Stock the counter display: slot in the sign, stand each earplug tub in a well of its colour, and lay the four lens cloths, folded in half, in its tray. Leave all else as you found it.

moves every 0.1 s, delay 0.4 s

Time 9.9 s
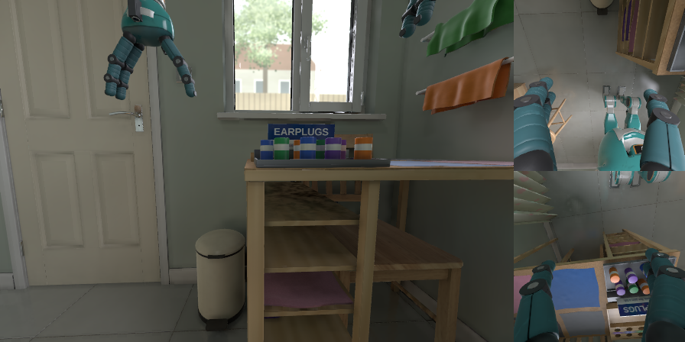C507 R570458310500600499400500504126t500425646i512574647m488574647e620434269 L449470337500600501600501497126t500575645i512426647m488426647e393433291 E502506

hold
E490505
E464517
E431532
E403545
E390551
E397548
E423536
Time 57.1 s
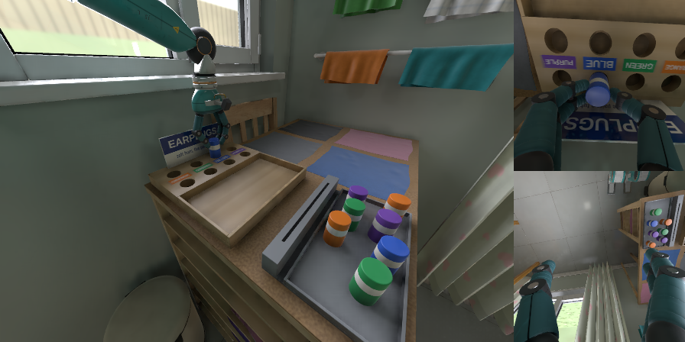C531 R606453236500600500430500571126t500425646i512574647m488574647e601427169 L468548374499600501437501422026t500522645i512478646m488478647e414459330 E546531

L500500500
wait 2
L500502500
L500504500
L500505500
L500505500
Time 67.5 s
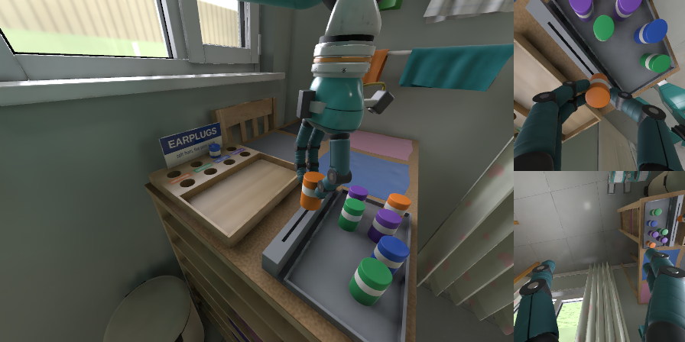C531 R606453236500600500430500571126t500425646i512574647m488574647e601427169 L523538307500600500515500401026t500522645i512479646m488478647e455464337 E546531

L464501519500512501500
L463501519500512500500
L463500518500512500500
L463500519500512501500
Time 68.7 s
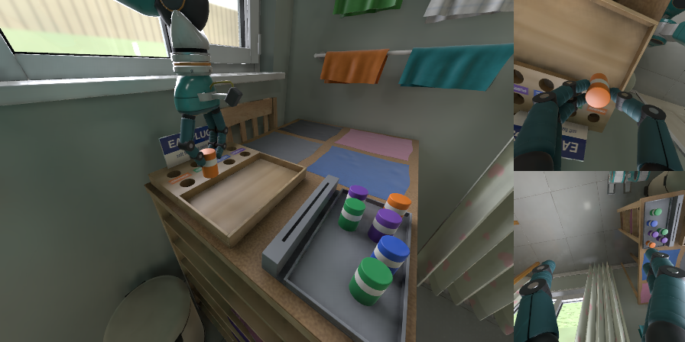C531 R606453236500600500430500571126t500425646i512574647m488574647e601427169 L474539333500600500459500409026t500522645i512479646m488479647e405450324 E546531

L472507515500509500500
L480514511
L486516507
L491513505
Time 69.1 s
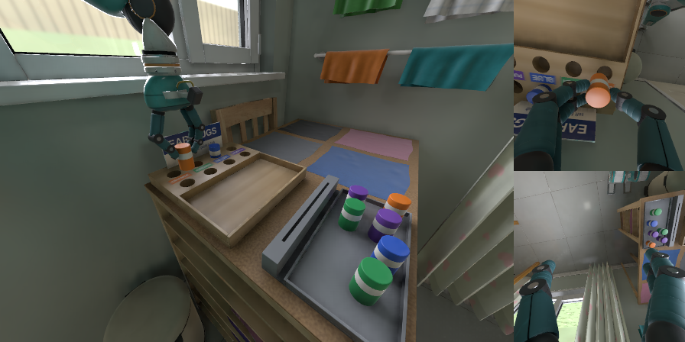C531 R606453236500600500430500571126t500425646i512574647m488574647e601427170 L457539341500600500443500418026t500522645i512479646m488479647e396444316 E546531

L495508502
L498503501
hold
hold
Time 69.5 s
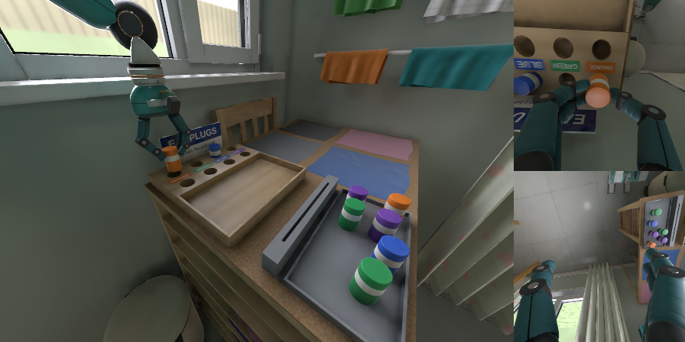C531 R606453236500600500430500571126t500425646i512574647m488574647e601427170 L448544346500600500437500422026t500522645i512479646m488479647e393444314 E546531

hold
L500500499501500500500
L499501499502500500500
L499502500
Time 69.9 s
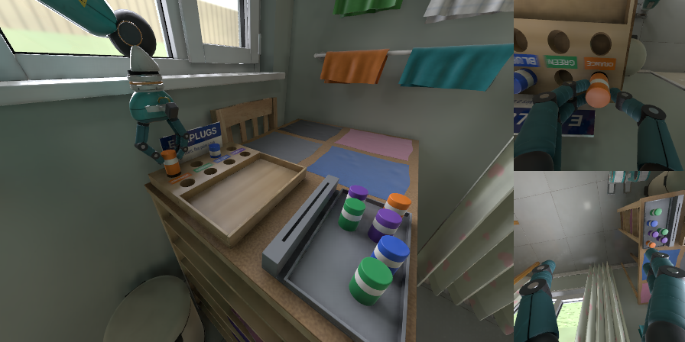C531 R606453236500600500430500571126t500425646i512574647m488574647e601427170 L446546347500600500437500422026t500522645i512479646m488479647e394444314 E546531

L500502500
L500503500
L500505500
L500505500
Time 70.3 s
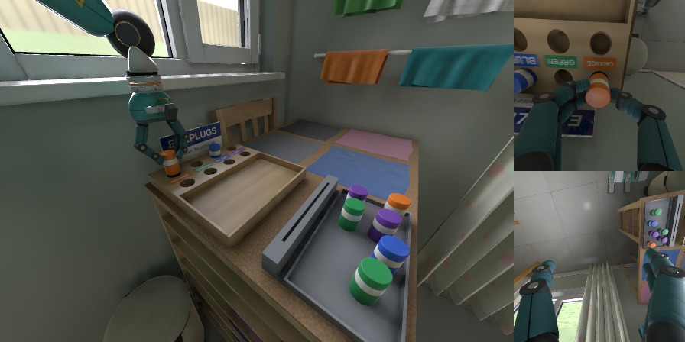C531 R606453236500600500430500571126t500425646i512574647m488574647e601427169 L446547347500600502437501422026t500522645i512479646m488479647e393444314 E546531

L500504500
L500504500
L500504500
hold
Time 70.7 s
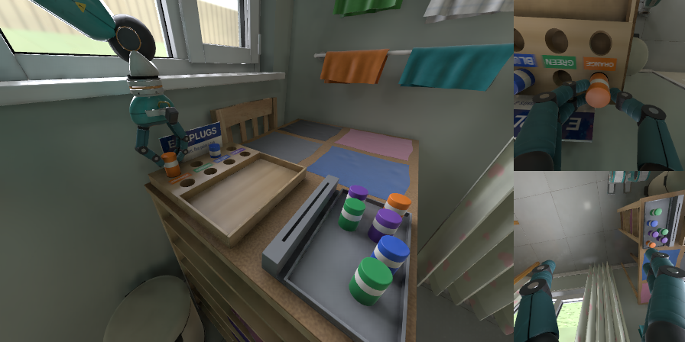C531 R606453236500600500430500571126t500425646i512574647m488574647e601427170 L446548347500600502437501422026t500522645i512479646m488479647e394444315 E546531

hold
hold
L500502500
L500504500t500491497m500510496
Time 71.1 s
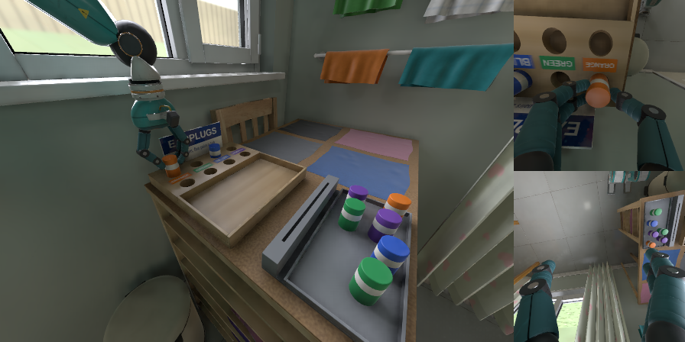C531 R606453236500600500430500571126t500425646i512574647m488574647e601427170 L446550347500600502437501422026t500522645i512479646m488479647e394445315 E546531

L500506500
L500506500
L500505500
L500504500
L500503500
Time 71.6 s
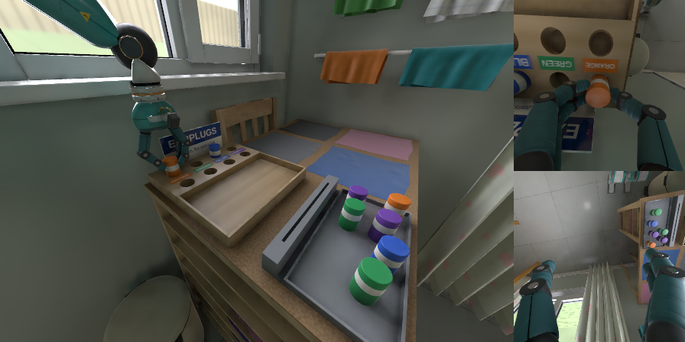C531 R606453236500600500430500571126t500425646i512574647m488574647e601427170 L446551347500600502437501422026t500522645i512479646m488479646e394446316 E546531

hold
hold
Lt500495499i500503499m500505499
Lt500501500i500501500m500501500
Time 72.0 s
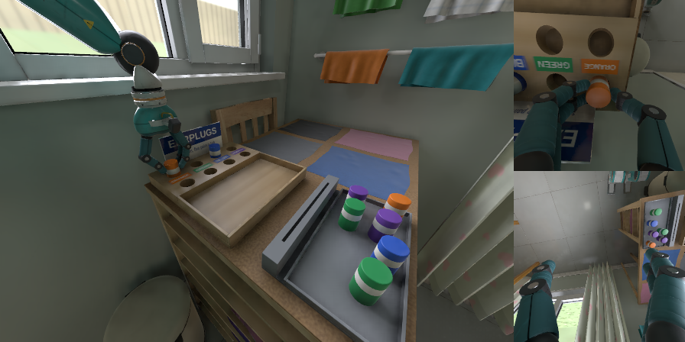C531 R606453236500600500430500571126t500425646i512574647m488574647e601427170 L446553347500600502437501422026t500522645i512479646m488479646e395447317 E546531

Lt500502500i500499500m500499500
Lt500503500i500497500m500497500
Lt500503500i500496500m500496500
L500500500t500506500i500493500m500493500
Lm500495500
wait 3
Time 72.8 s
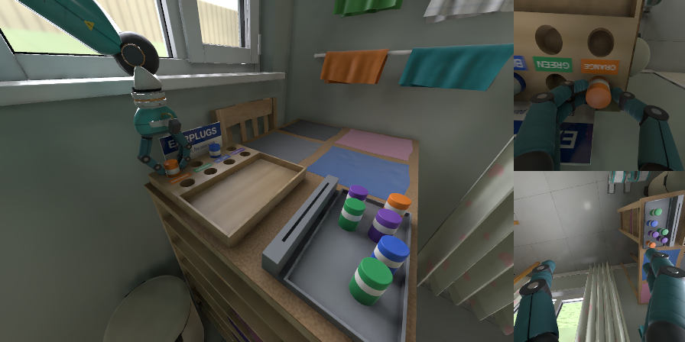C531 R606453236500600500430500571126t500425646i512574647m488574647e601427170 L446554347500600501437501422032t500526646i512476646m488476646e395447317 E546531

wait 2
L500492500
L500484500
L501476499
L505472498
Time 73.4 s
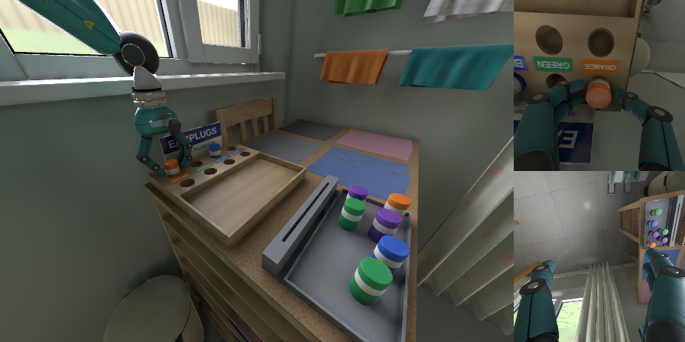C531 R606453236500600500430500571126t500425646i512574647m488574647e601427169 L446554347500600502437501422042t500530646i512471646m488471646e395447317 E546531

L518479495500495500500
L532489492500489500500
L540496491499486501500
L542499491499485500500
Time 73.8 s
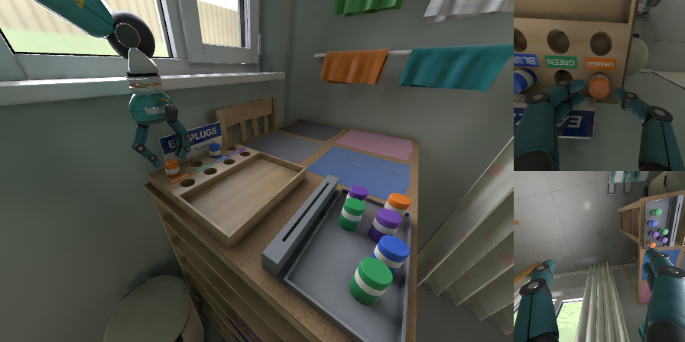C531 R606453236500600500430500571126t500425646i512574647m488574647e601427170 L446547347500600502437502422042t500530646i512471646m488471646e393444314 E546531

L542500490500484500500e525512521
L543500490500484500500e528510521
L543500491500485500500
L542501491500485500500
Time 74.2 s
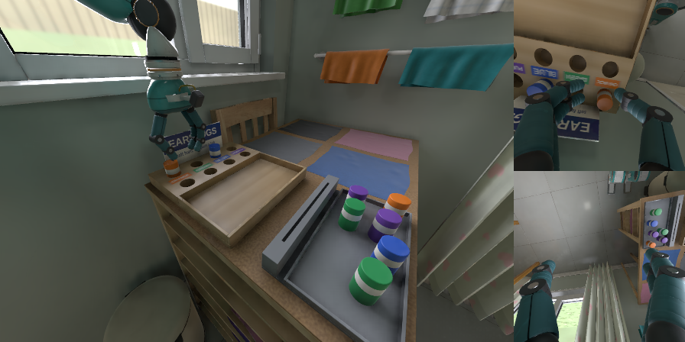C531 R606453236500600500430500571126t500425646i512574647m488574647e601427170 L458541343500600501448501414043t500530646i512471646m488471646e397446318 E546531

L543500490500484500500
L543500490500484500500
L543500491500485499500
L542500491500485499500
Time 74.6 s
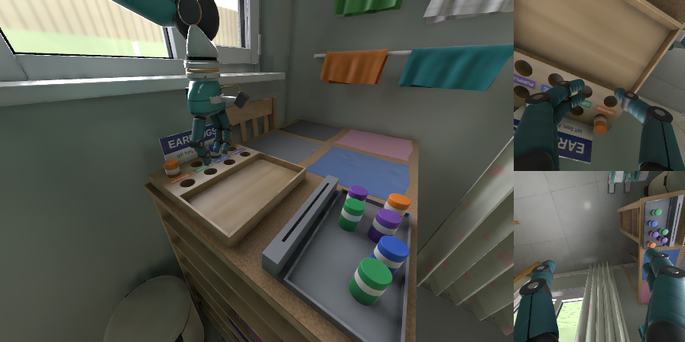C531 R606453236500600500430500571126t500425646i512574647m488574647e601427170 L477541339499600501470501405043t500530646i512471646m488471646e409452327 E546531

L543500490500485500500e540508509
L543500490500485500500e541507506
L543500491500484499500e540508503
L543499491500484499500e540507501
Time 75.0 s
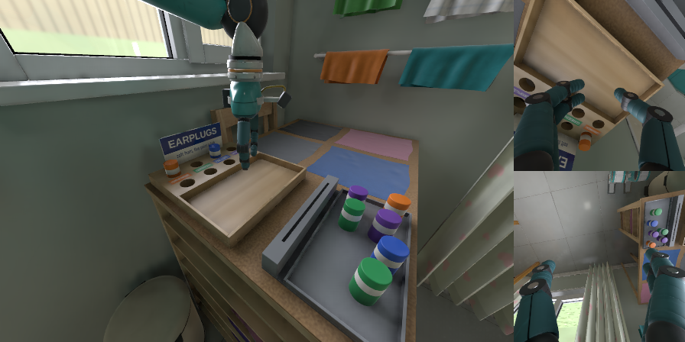C531 R606453236500600500430500571126t500425646i512574647m488574647e601427169 L499541334500600501496501400043t500530646i512471646m488471646e425458334 E546531

L541502490500485500500
L542501490500485500500
L543499491500485499500
L543500491500485499500
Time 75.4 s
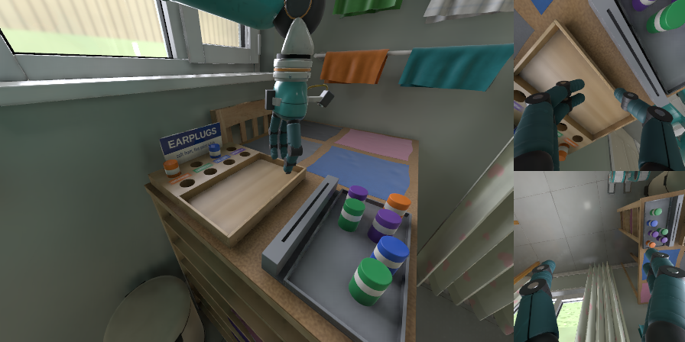C531 R606453236500600500430500571126t500425646i512574647m488574647e601427169 L518540330500600501521501402043t500530646i512471646m488471646e443461337 E546531

L541500491501485500500
L538501491501487500500
L530506491500491499500
L520511491500495499500
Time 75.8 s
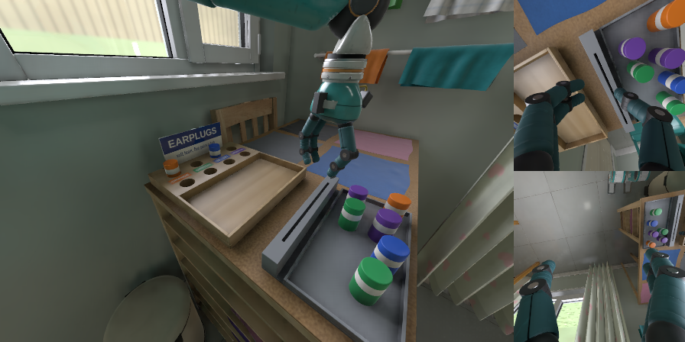C531 R606453236500600500430500571126t500425646i512574647m488574647e601427170 L534540326500600500540500408043t500530646i512471646m488471646e461465336 E546531

L512512493
L507511495
L503507497
hold
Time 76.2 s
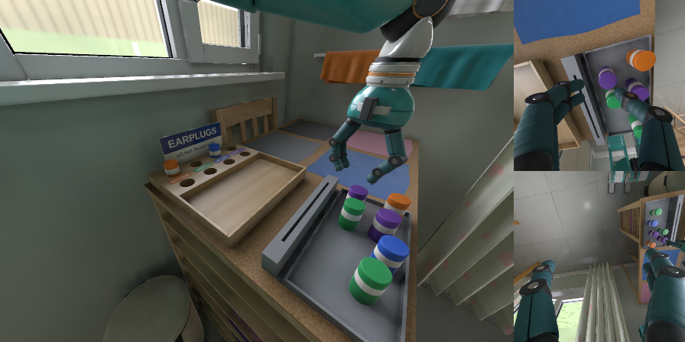C531 R606453236500600500430500571126t500425646i512574647m488574647e601427170 L551541322500600500557500418043t500530646i512471646m488471646e477468331 E546531

hold
L500500501500499500500
hold
L500500500
